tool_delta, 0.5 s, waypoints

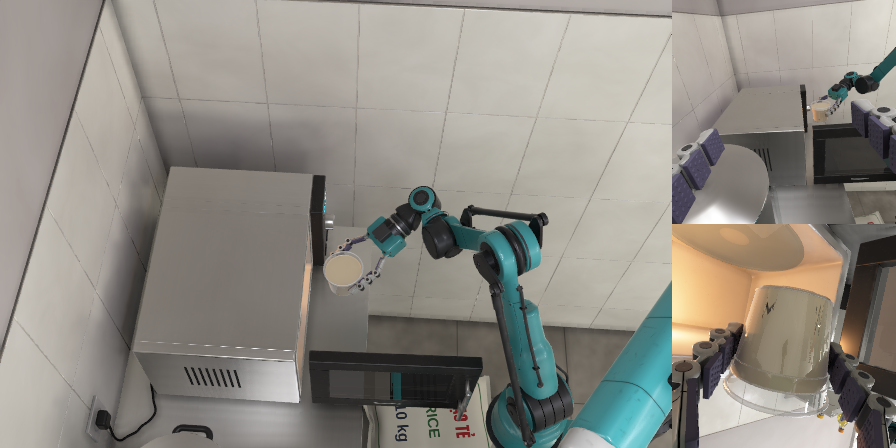R 12 1736 886, -75 37 -55, 59 0 -81, 79. L -146 1431 290, 1 7 100, 99 -12 0, 116. Camera 1968, 0 86 51, 100 0 0

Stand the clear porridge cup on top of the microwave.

R392486479505498503494 L500500500500500500500
